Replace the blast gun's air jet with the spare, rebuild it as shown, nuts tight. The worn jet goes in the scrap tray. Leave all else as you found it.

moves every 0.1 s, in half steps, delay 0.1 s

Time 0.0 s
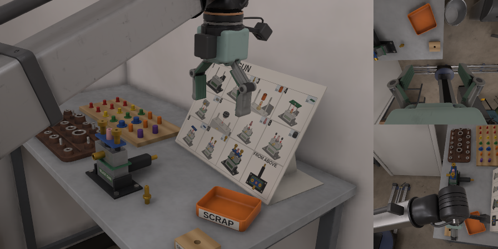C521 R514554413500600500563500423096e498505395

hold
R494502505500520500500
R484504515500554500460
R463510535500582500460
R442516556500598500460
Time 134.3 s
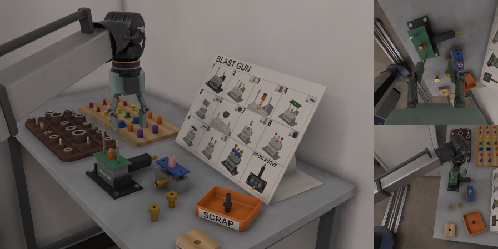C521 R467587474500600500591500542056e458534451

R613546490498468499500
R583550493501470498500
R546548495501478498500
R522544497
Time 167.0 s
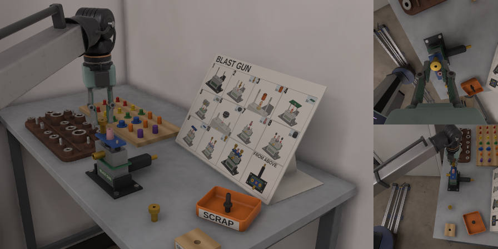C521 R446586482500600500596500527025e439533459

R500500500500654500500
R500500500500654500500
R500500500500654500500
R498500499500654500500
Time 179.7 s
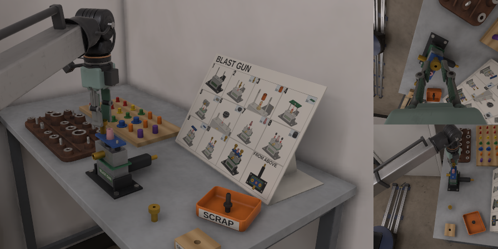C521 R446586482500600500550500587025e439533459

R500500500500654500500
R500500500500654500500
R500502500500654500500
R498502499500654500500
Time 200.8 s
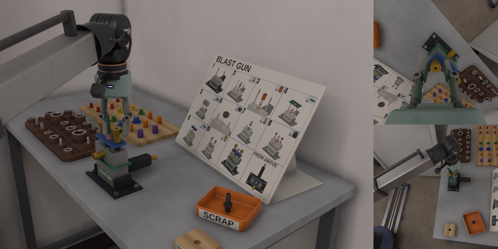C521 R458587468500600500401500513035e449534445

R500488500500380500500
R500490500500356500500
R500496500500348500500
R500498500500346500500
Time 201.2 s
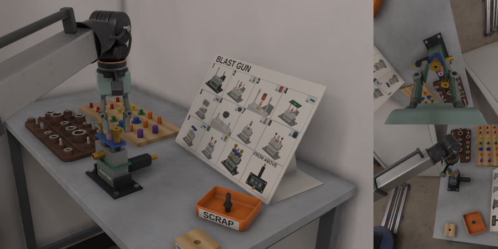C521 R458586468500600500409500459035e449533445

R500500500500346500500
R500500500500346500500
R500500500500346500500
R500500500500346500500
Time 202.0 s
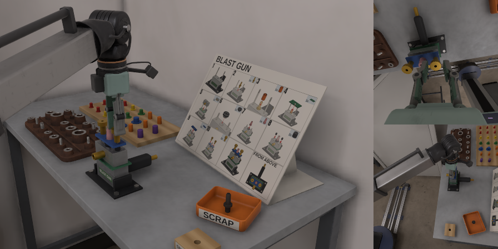C521 R458585468500600500549500413035e449533445

R500500500500346500500
R500500500500344500500
R500500500500344500500
R500500500498346499500
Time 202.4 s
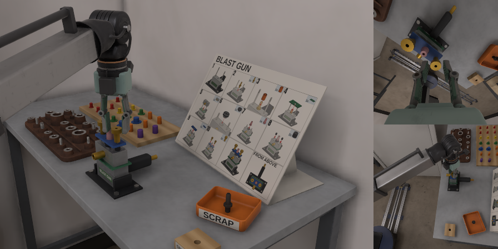C521 R458585468500600500600500495035e449533445

R500500500498346499500
R500500500500346500500
R500500500500346500500
R500500500500346500500
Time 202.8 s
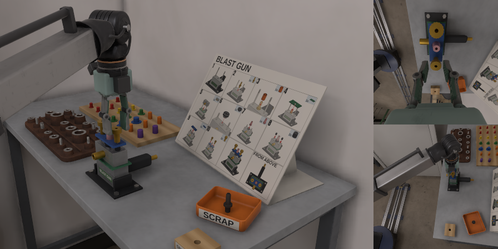C521 R458585468500600500567500574035e449533445

R500500500500346500500
R499500502500346500500
R500500500500346500500
R500500500500344500500
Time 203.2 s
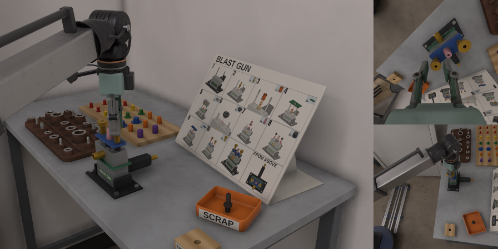C521 R458585468500600500484500599035e449533445

R500500500500372500500
R500500500500418500500
hold
hold
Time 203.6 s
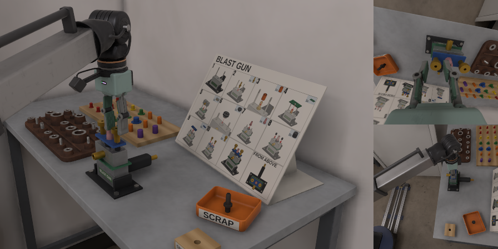C521 R458585468500600500421500561035e449533445

hold
hold
R500500500500502500465
hold
hold
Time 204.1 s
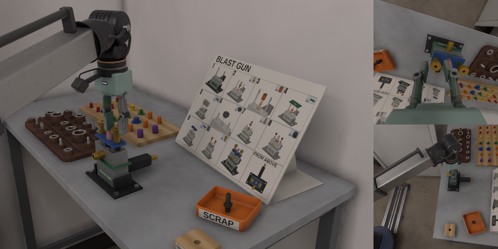C521 R458585468500600500418500557035e449533445

hold
R500500500500508500500
R500500500500548500500
R500500500500596500500
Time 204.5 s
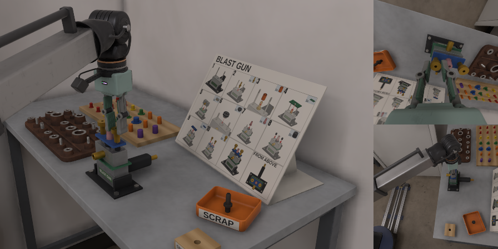C521 R458585468500600500418500558025e449533445

R500500500500634500500
R500500500500650500500
R500500500500654500500
R500500500500654500500
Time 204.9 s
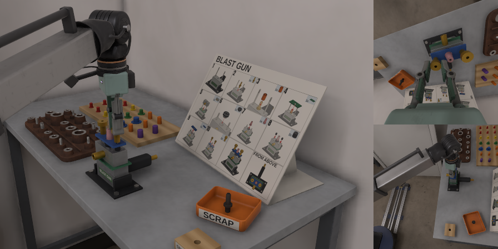C521 R458585468500600500469500595025e449533445

R500500500500654500500
R500500500500654500500
R500500500500656500500
R500500500500656500500
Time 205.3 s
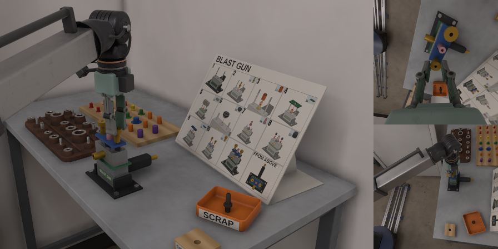C521 R458585468500600500555500584025e449533445

R500500500500654500500
R500500500500654500500
R500500500500654500500
R500500500500654500500
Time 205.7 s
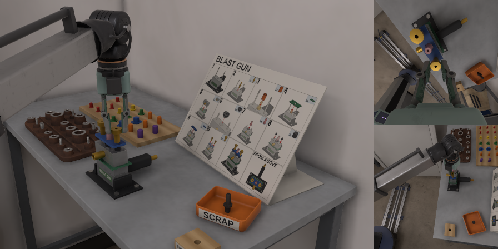C521 R458585468500600500599500510025e449533445

R500500500500654500500
R500500500500654500500
R500500500500656500500
R500500500500656500500
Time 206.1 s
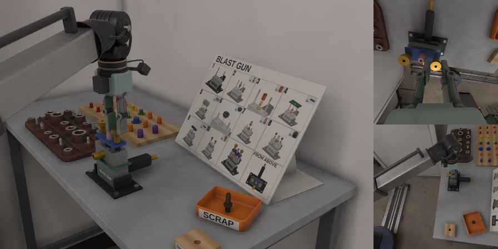C521 R458586468500600500571500429025e449533445

R500500500500656500500
R500500500500654500500
R500500500500654500500
R500500500500654500500
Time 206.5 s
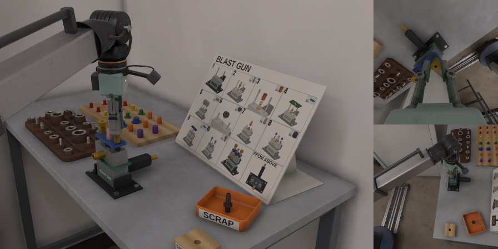C521 R458586468500600500489500401025e449533445

R500500500500654500500
R499500502500654500500
R499500502500654500500
R499500502500648500510
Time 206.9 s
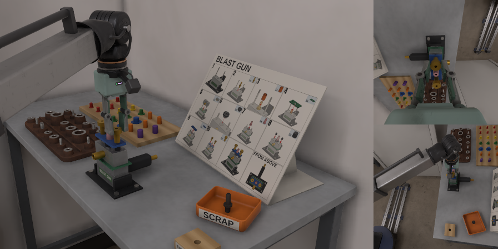C521 R458586468500600500416500446025e449533445

R500500500500606500500
R500500500500558500500
hold
R500500500500496500500
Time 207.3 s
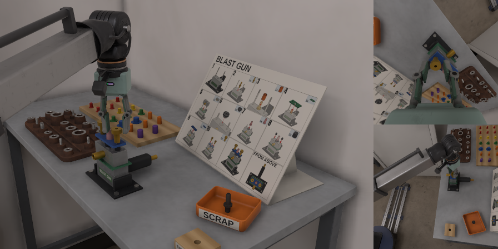C521 R458586468500600500401500510035e449533445

R500500500500450500500
R500500500500402500500
R500500500500366500500
R500500500500350500500
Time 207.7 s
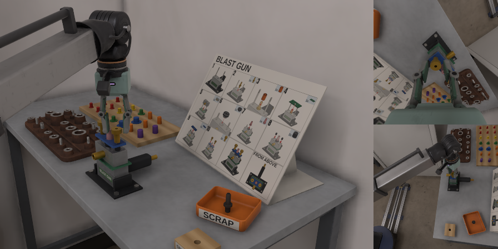C521 R458586468500600500401500490035e449533445

R500500500500346500500
R500500500500346500500
R500500500500346500500
R500500500500346500500
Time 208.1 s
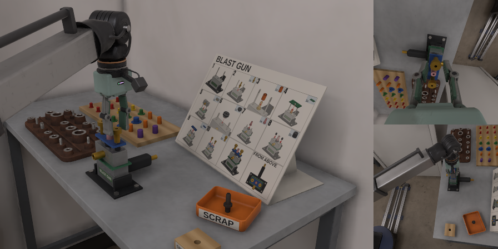C521 R458586468500600500444500417035e449533445

R500500500500346500500
R500500500500346500500
R500500500500346500500
R500500500500346500500
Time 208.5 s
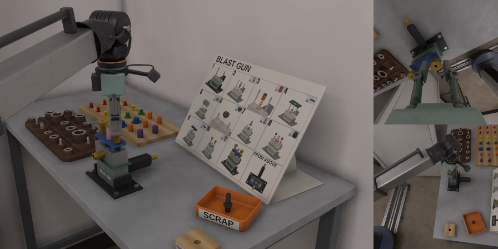C521 R458586468500600500529500404035e449533445

R500500500498346499500
R500500500498346499500
R500500500500344500500
R500500500500344500500
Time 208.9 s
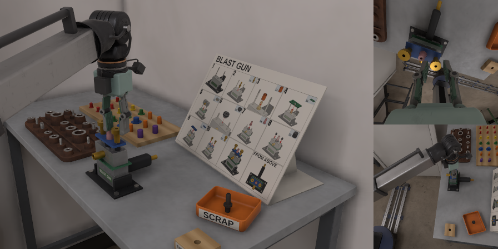C521 R458586468500600500592500462035e449533445

R500500500500346500500
R500500500500346500500
R500500500500346500500
R500500500500346500500
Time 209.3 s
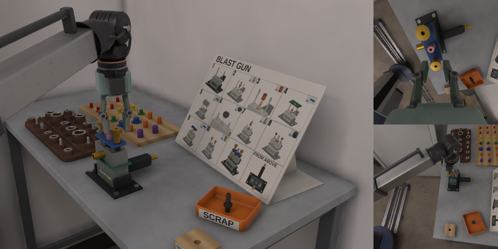C521 R458586468500600500588500548035e449533445

R500500500500346500500
R500500500500346500500
R500500500500346500500
R500500500500346500500
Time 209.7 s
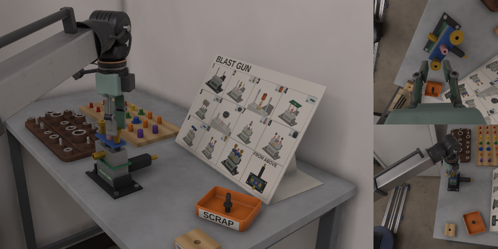C521 R458586468500600500518500598035e449533445

R500500500500344500500
R500500500500352500500
R500500500500394500500
hold
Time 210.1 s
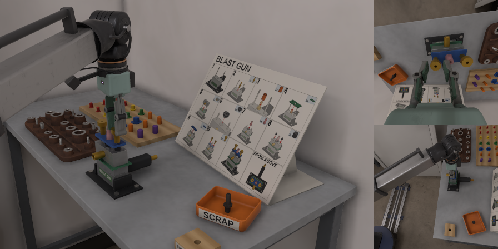C521 R458586468500600500435500576035e449533445

hold
R500500500500496500500
hold
hold
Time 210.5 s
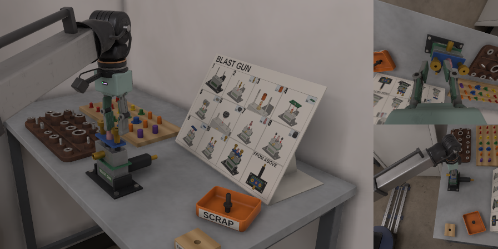C521 R458586468500600500418500557035e449533445

hold
R500500500500500500465
hold
hold
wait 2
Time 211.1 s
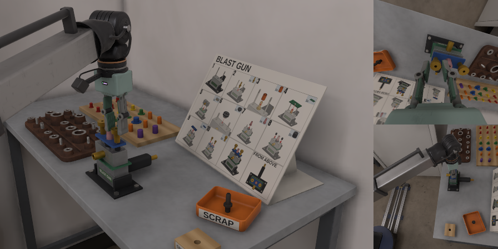C521 R458586468500600500418500557029e449533445

hold
R500500500500528500500
R500500500500574500500
R500500500500618500500
